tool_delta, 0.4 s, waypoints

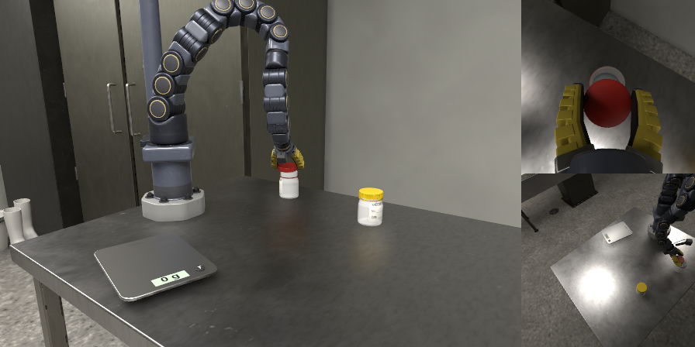R 71 241 1080, 17 72 67, 97 -1 -24, 50. Camera 346, 0 24 97, 100 2 0

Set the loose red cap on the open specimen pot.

R507500520500514500492
